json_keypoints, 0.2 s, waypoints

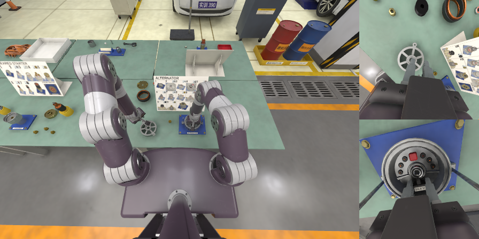R 415 -103 44, 0 0 -100, -1 -100 0, 33. L 408 271 189, 37 8 -92, 70 -68 22, 22. Base. Head 0 62. Camera 9 0 915, 47 0 -88, 0 -100 0
{"right": {"points": [415.1, -102.1, 164.1, 415.1, -76.3, 44.0, 414.9, -129.0, 44.2]}, "left": {"points": [363.4, 260.5, 299.8, 422.6, 256.3, 193.4, 393.3, 285.0, 184.3]}, "base": [0.0, 0.0, 0.000], "head": [0.001, 1.081]}

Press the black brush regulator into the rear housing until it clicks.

{"right": {"points": [413.2, -101.4, 167.1, 414.3, -80.1, 47.1, 414.2, -122.9, 47.1]}, "left": {"points": [362.5, 260.7, 300.0, 421.9, 256.3, 193.7, 392.6, 285.0, 184.5]}, "base": [-0.1, -0.2, 0.000], "head": [0.000, 1.081]}
